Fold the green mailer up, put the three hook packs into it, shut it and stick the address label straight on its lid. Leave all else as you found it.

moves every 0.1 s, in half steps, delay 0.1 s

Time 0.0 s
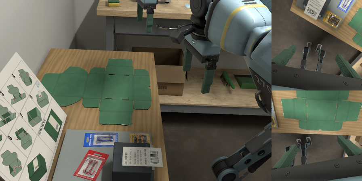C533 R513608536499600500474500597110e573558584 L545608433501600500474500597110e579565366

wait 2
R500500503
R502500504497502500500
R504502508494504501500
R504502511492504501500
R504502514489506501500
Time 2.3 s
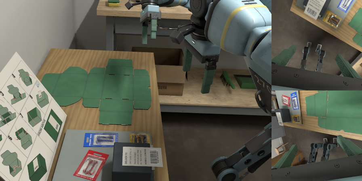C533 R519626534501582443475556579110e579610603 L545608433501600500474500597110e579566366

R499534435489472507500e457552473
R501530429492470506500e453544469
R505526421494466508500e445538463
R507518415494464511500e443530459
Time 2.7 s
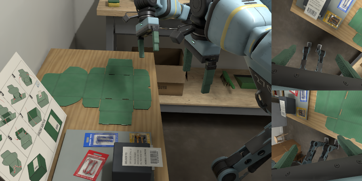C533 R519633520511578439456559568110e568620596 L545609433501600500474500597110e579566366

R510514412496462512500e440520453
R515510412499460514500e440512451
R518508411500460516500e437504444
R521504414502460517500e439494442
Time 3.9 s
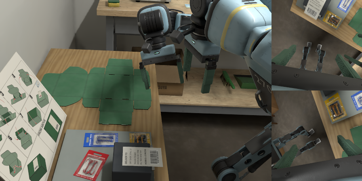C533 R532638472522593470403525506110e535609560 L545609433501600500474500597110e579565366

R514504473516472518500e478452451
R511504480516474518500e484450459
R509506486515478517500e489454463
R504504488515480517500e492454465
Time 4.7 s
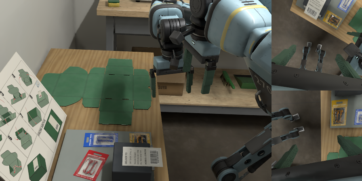C533 R535639466505600494402504480110e530591545 L545608433501600500474500597110e579565366

R500502500508492506500
R500500500506494505500e500484490
R500502500
R500500500502498501500
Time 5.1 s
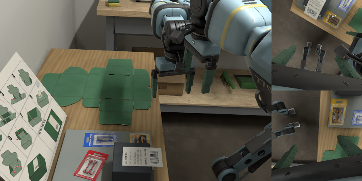C533 R535640466500600500403500474110e530588543 L545609433501600500474500597110e579566366

hold
hold
hold
Re503486503
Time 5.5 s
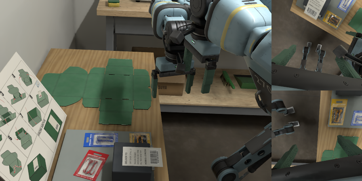C533 R535640466500600500403500474110e530588542 L545608433501600500474500597110e579565366

Re509462502
Re513448500
Re514450496
Re514454496
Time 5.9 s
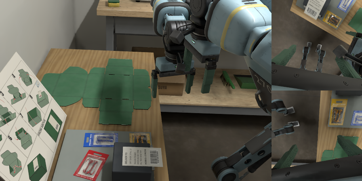C533 R535640466500600500403500474110e533579542 L545608433501600500474500597110e579565366

hold
hold
hold
hold
hold
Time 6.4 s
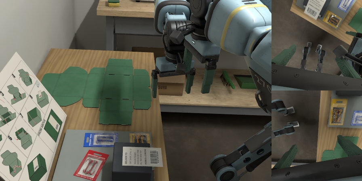C533 R535640466500600500403500474110e534575542 L545608433501600500474500597110e579565366

B500498499
B501494497
B502489494
B503484492
B504480490
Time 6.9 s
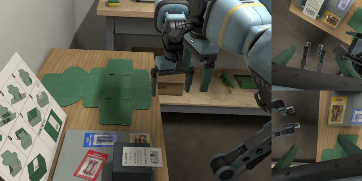C533 R533640470500600500403500475110e533575547 L544608437501600500476500597110e576565370

B505477488
B505474486
B505471484
B506468483
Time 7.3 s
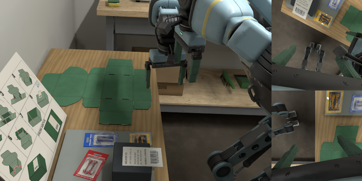C533 R529640483500600500402500479110e531575562 L538608451501600500479500598110e567565383

B506466481
B506464480
B507462480
B507461480
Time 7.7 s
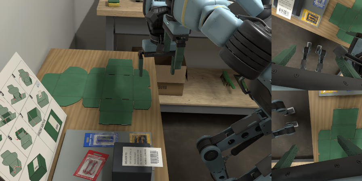C533 R524640504500600500401500484110e530575583 L531608471501600500485500599110e556565402

B507462480
B507462479
R500500500 B507462480
B506463480
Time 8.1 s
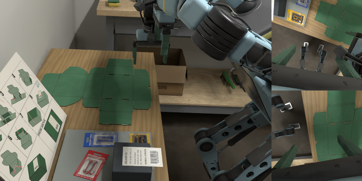C533 R519640527500600500400500490110e531575605 L524608493501600500491500600110e545565423

B506465481
B506467482
B506469484
B505472485
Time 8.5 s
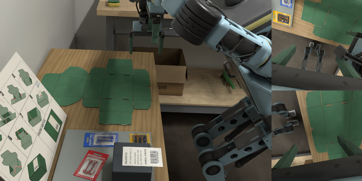C533 R516640548500600500400500496110e532575624 L519608514501600500497500600110e536565442

B504475487
B504479489
B503483491
B503487493
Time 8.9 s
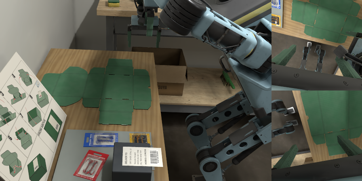C533 R515640562500600500400500500110e534575637 L517608528501600500500500600110e532565455

B502491495
hold
hold
hold
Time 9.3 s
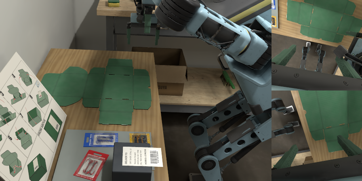C533 R514640567500600500400500501110e534575640 L516608533501600500501500600110e530565458

hold
hold
hold
hold
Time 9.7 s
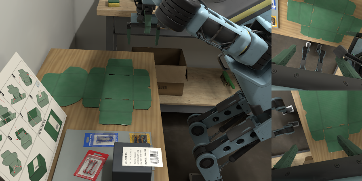C533 R514640566500600500400500501110e534575640 L516608532501600500501500600110e530565458

R501504498500500500460 L496506499502500501460
R510520490500500500460 L477538499508500499460
R522538479501500498460 L457572499517500498460
R524548473500500497460 L446590497521500499460
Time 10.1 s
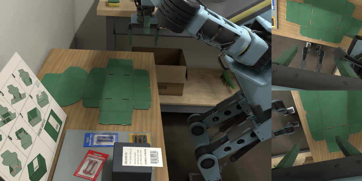C533 R516642565500600500400500501086e532577638 L513614532501600504501496600086e528571455

R526548472498500499460 L446592497522500502460e488566464
R527548476500500500460 L449590499522500502460e492564465
R527546476501500498460 L449586499520500501460e494564469
R526546475500502497464 L447588498521500499464e495566475
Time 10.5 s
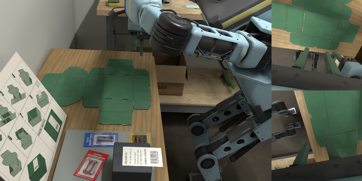C533 R522653559501600500400501501028e529581633 L502633532501598520501480598029e526586448

R524548473e485520475 L446590497523500501500
R525550476e486518470 L448590497522500502500
R525546476 L448586497522500502500
R524552481500500497500 L450592498520500501500
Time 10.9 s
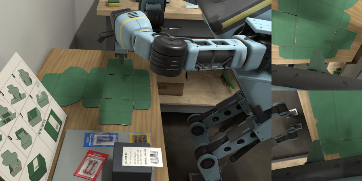C533 R527663554502600500400502502000e525586626 L491652532501594535502465594000e526601444

R517552483 L452586499520500501500
R509556489 L466594498513500500500
R504556495 L478596498507500501500
R501548498 L492572501
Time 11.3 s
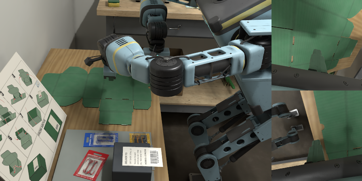C533 R530675551504600500400504502000e523593622 L482672531501589546501454589000e526615445

R502536501 L499542502
R502526501 L500526500
R500522500e498508493 L500524500e502506504
R498514499 Le502500501
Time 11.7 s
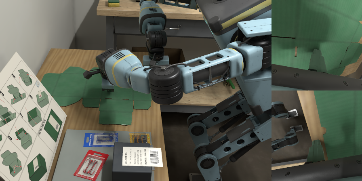C533 R530682551504600500400504502000e522597621 L481682531501588547502453588000e526619446

L500510500
hold
hold
R490510500 L500524500
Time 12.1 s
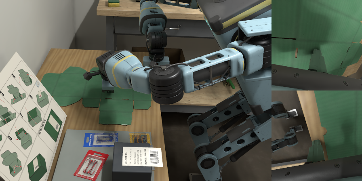C533 R530682551503600500400503502000e522597621 L481682531501588547502453588000e526618446

R480508499 L500538500
R474508500 L500538500
R474508500
R477506499501500506500
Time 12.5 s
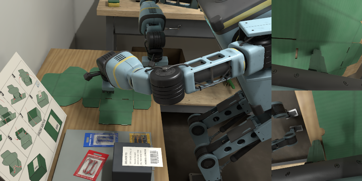C533 R528682550504600500400504501000e522597621 L481682531500588548502452588000e527619446

R484502500500500510500 L500538500
R489494501499500520500
R490484500500500528500
R487474500501500534500
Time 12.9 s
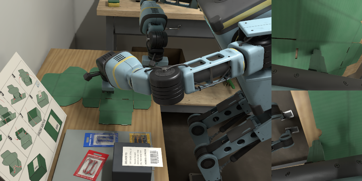C533 R527681550491600500400491501000e522594620 L481682531501588548502452588000e527619446

R483470499500502531500e501460483
R476462501499502523500
R469456500500500513500
R460456501
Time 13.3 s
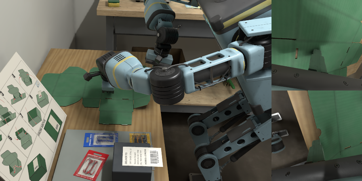C533 R524673551475597500403475502000e523587618 L481682532500588548502452588000e527619446

R452460499
R443470500
R436480499
R432496501500500500500
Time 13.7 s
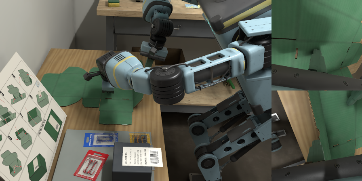C533 R516666551474597500403474501000e525583621 L481682532500588548502452588000e527619446

R435508501500500497500e499508504
R438514501499500494500e497512500
R439524502501502493500e495516496
R446530503501500493500
